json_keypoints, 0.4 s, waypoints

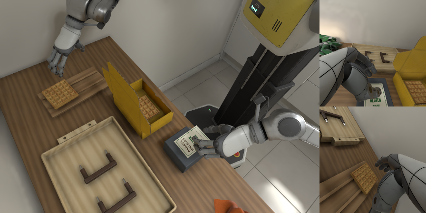R 776 -234 147, 11 -14 -98, 75 66 -1, 104, tips 7 -24 126, 25 127 126, 6 126 127, -11 128 122. L 442 243 174, 31 -63 -71, -90 -44 0, 36, tips 14 -24 134, 25 -76 135, 6 -77 135, -11 -77 131. Base. Camera 706 437 751, -26 -49 -83, -93 37 7
{"right": {"points": [763.1, -217.1, 265.5, 729.7, -274.4, 147.9, 822.9, -193.1, 146.9], "thumb": [7.2, -23.7, 126.2], "index": [25.1, 126.8, 125.9], "middle": [6.4, 126.4, 126.7], "ring": [-11.5, 127.6, 122.4]}, "left": {"points": [404.9, 318.7, 259.6, 416.7, 230.6, 174.2, 467.1, 255.1, 174.3], "thumb": [14.2, -24.3, 134.2], "index": [24.7, -76.2, 135.5], "middle": [6.4, -77.0, 135.2], "ring": [-11.2, -77.4, 131.3]}, "base": [0.0, 0.0, 0.000]}

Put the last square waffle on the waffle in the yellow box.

{"right": {"points": [849.4, -169.9, 239.9, 802.8, -216.3, 122.0, 915.0, -164.3, 122.1], "thumb": [7.2, -24.6, 125.8], "ring": [-10.9, 127.7, 122.5]}, "left": {"points": [405.2, 319.2, 259.3, 417.0, 231.1, 174.0, 467.2, 255.4, 174.1], "thumb": [14.0, -23.6, 134.0], "index": [24.7, -76.4, 135.5], "middle": [6.4, -77.1, 135.2], "ring": [-11.2, -77.6, 131.3]}}
